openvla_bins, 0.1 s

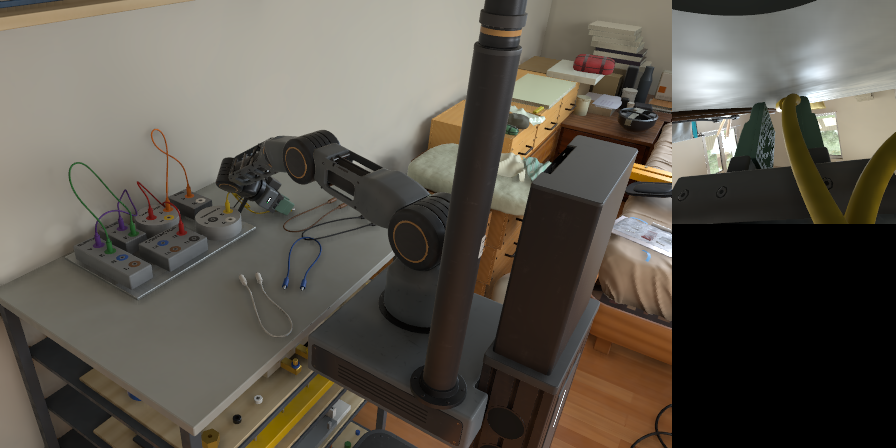R -140 -51 1562, 64 38 67, -49 -46 74, 23. Base. Camera 772, 4 -86 -50

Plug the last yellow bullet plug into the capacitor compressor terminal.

127 128 129 128 128 128 61 128 128 128
